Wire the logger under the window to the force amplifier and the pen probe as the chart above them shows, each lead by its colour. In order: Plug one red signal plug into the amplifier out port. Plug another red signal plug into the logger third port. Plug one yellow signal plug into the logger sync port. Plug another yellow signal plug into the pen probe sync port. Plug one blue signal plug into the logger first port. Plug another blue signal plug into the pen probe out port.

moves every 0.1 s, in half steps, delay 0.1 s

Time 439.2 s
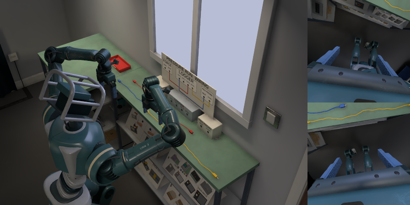C540 R493780557499600501563501422110e515741487 L435762592500600500564500423110e367722619

hold
B505500498
B517501493
B533501487
B546502482
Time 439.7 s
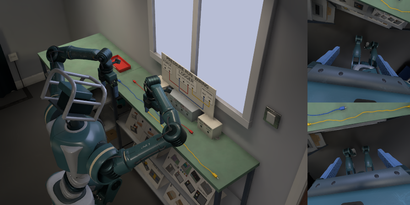C540 R496780559500600501561501421110e517741487 L439762594500600501563500422110e370722621

B554502479
B554502478
B548501480
B536501485
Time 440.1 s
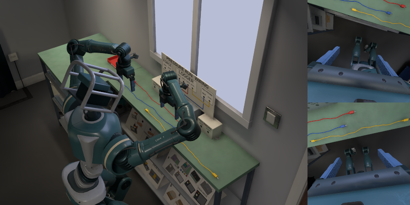C540 R517780568499600501556501417110e531741494 L462763606500600500558500418110e392722637

B520501492
hold
hold
hold
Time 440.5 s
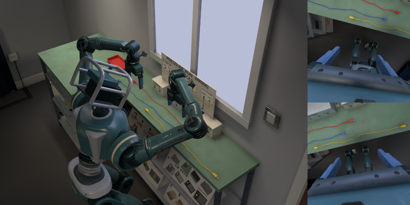C540 R523780570499600501555501416110e538741497 L469762609500600500556500417110e404722644

hold
hold
hold
hold
R502504502500508498460 L500506512502492500460
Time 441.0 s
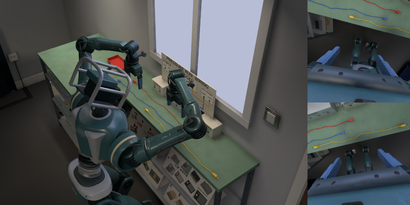C540 R523780570500600501555501416110e538741497 L469762609500600500556500417110e404722644

R507512505500516498460 L499516527502484500460
R510520510499524496460 L496528549504476499460
R515530516499530494460 L494540570506470499460
R517536517499534492460 L492548585506466499460e468532524
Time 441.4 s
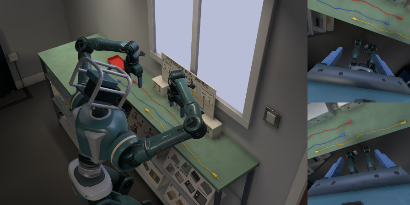C540 R525783571502600500543499410084e538742499 L469767617500600503567502426086e400726647

R520538519499534494460 L491552591506464499460e467534522
R520538519499534494464 L492552595508464499462e471538521
R520540519499534494500 L494554596508466499500
R520538519499532492500 L494554594508466499500e482550527
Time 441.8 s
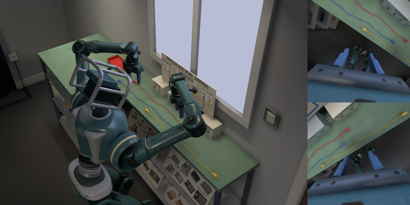C540 R529791575506600498518496402048e538744503 L467778637500600507584504446050e394734652

R520540519499532492500 L492554595508466499500
R520540519499534494500 L492554597508466499500
R520538519501534494500 L492552597508464497500
R519538517501534492500 L494552594506466497500e493542515
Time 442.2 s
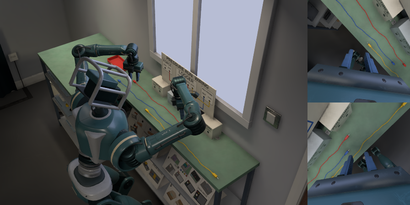C540 R533799579510599495496495400034e538745507 L465788655498599511594506466034e392742656

R520540519499534492500 L492554595506466499500e498538514
R520540519499534494500 L492554595508466499500e502538514
R519538517499534494500 L492552597508464499500e506536513
R519538517499534494500 L492552597508464499500e512530512
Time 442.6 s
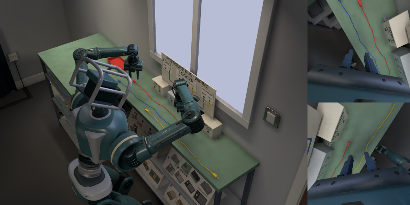C540 R537807583513599491471495404034e538748513 L463800675496599515599506492034e391750659

R520538519499532492500 L494552596508466499500e518528511
R520540519499532492500 L494552594508466499500
R518538519499534494500 L494552594508466497500
R518538519501534494500 L494552596508466497500
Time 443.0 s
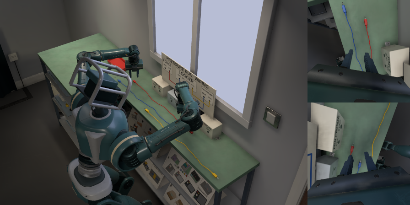C540 R541816587515598486448496415034e537752520 L461812696492598518598505518034e395756661

R519538517501534492500 L494552594508466499500
R517536515499534492500 L495548586508466499500
R515530516499532494500 L497542576508466497500
R510522510499524496500e490508522 L497530555506474497500
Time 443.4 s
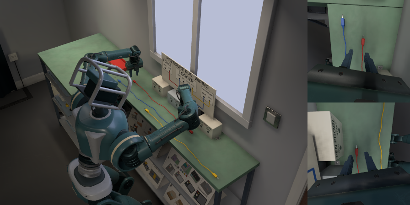C540 R545825591515597481425499434034e534758528 L459824717487597520589502546034e406761663

R507512505499518496500 L501516532504482499500
R502504502 L504506513504490499500
hold
hold
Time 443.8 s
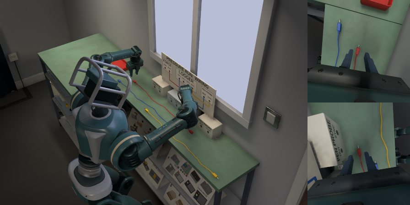C540 R547827592515597479418500442034e533758530 L458827724485597521583501556034e411763663

R500500502
hold
L500500500
hold
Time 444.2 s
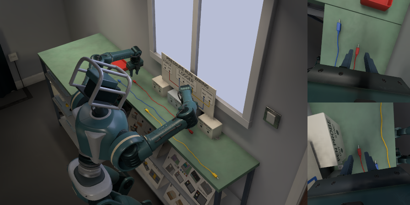C540 R547827592515597479419500442034e533758530 L459827724485596522583500556034e411763663

R500506498500502500500 L500504498
R500514498 L501512496
R502532498500504500500 L501532496
R502550500500504500500 L501550496
R502556500500504500500 L501556496
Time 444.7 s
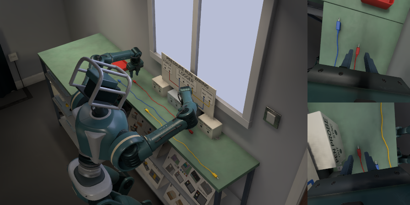C540 R547832592514597478417500444034e534762531 L459832723485596522583500556034e411765663

R500552500 L502552498
R500536500 L502538498
R500522500 L500522500
R500510500 L500508500
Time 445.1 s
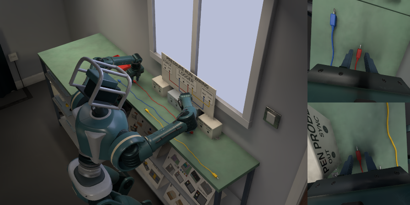C540 R547841592514597478417500445034e534766532 L459841722485596522583500556034e412768663

R500504500 L500502500
hold
hold
R500502500500500500465 L500502500498500500466
hold
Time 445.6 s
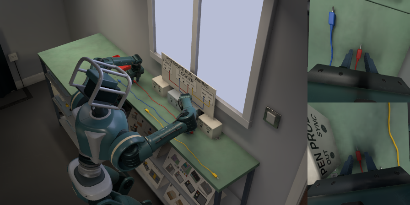C540 R547842592514597478417500445034e534766532 L459842722485596522583500556034e412769663

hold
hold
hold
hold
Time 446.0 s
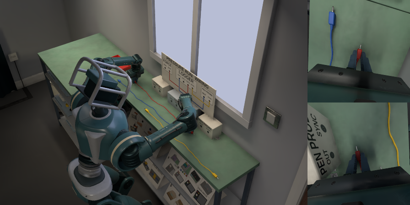C540 R547842592514597478417500445012e534766532 L459842722485597521583501556012e412769663

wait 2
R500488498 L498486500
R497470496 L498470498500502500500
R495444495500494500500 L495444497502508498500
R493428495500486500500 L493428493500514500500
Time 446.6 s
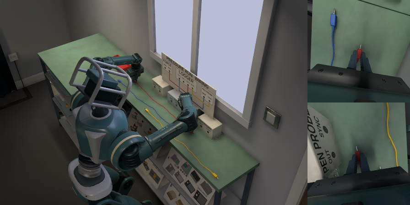C540 R547839592514597478417500445012e534765531 L459840722485597521583501556011e411767663

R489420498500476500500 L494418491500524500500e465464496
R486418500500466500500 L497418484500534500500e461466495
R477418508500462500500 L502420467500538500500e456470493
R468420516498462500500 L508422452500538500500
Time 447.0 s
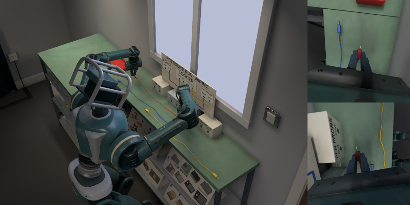C540 R544821591519597482430501429012e534753527 L458821719491597524593500537011e400759662

R459422523498460500500 L516420440500540500500
R454422526500460500500 L519422432500540500500
R452428527500460500500 L522426427500538502500
R454436528500462500500 L522436425498538502500
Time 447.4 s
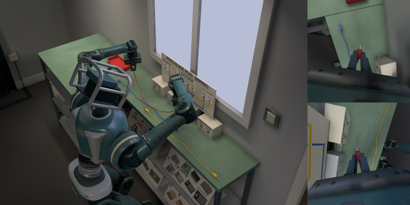C540 R535804596523597489454501411012e530744528 L461804706498596526600499509011e393755661

R457458532498462500500 L524458427498540500500
R457480534500460500500 L527480430498540500500
R459496535500460500500 L529496432498538500500e495492497
R461504535500462500500 L531504432500538500500
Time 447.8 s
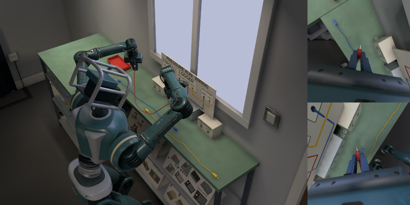C540 R526796602526596494478500402012e526742531 L465796693504597526599500483011e391754660

R466518538500462502500e486506523 L535516433500538500500
R473534543500460502500 L540534440498538500500
R482556550500460500500 L552556446498540498500
R489572553500460500500 L557572452500540498500
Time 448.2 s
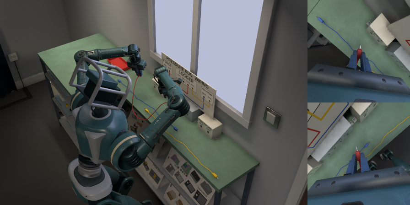C540 R519801612526597503511500401012e523746538 L475801677512597523588500452011e394754660

R497582551500460500500 L556582462500538500500
R504584548502462500500 L554584472500538500500e544510507
R515584540502462500500 L549584490500538498500e539512505
R522580533500462500500 L543580505500538498500e536522506
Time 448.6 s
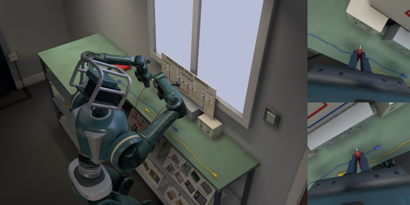C540 R518816621524597509536500407012e522755543 L485816670517597519573501432011e401756662

R524570524500470500500 L533570513500528498500e529524505
R521556519502482500500 L525556514500518498500
R516538511502492500500 L516538511
R511524506 L510522508
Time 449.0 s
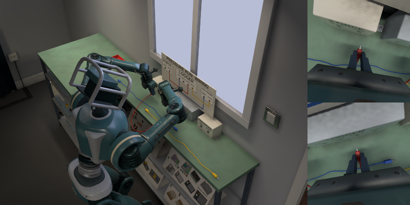C540 R523831627522597514555500416012e522765546 L493832672521597514557500418012e408760663

L505510503
hold
R500500500
hold
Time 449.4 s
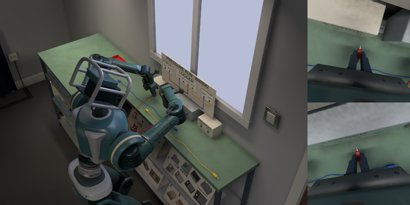C540 R524835628522596515556500417012e522767546 L494835673522597514556500417012e410761663

R500500500
hold
hold
R498498500
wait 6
R506500499 L501500508
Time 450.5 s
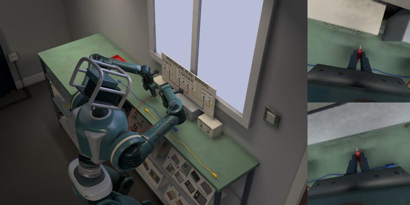C540 R524834628522596515556500417012e522767546 L494835673522597514556500417011e409761663

R512502498 L503502516
R516502497 L503502518
R518502497 L505502517
R516500499 L507500517
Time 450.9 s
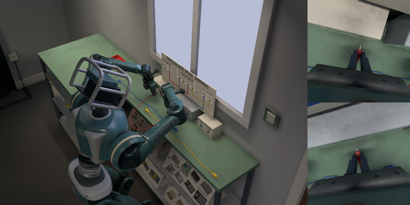C540 R527835627522596515556500417012e523767546 L494835676522597514556500417011e410762663

R515500504 L511500514
R513500506 L512500510
R512500508 L512500508
R510500508 L510500508
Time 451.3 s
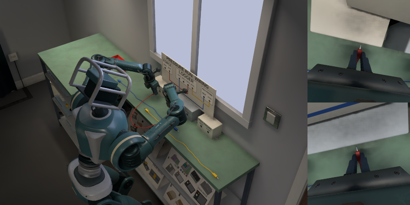C540 R530835628522597515556500417012e523768546 L497835678522597514556500417011e412762663

R507500507 L509500507
R509500507 L509500507
R512500508 L512500510
hold
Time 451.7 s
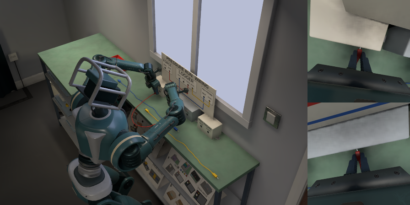C540 R531835629521597514556500417012e521769547 L498835680521597514556499417011e415763662

hold
hold
R509500507 L508500509
R516500509 L514500512
R518500513 L518500513
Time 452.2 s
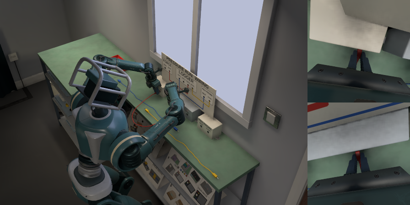C540 R532835630521597514556500417012e521769548 L499835680521597513556499417011e416763662

R521500515 L521500517
R521502515
L514500512
hold
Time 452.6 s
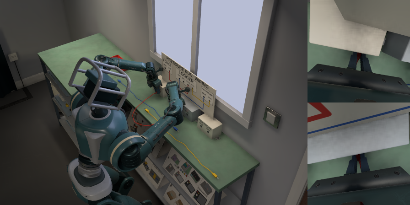C540 R533835630520597513556500417012e519770549 L500835681520597513556500417011e418763662

hold
R505500503 L505500505
R498500498 L498500498
R495500497 L495500497
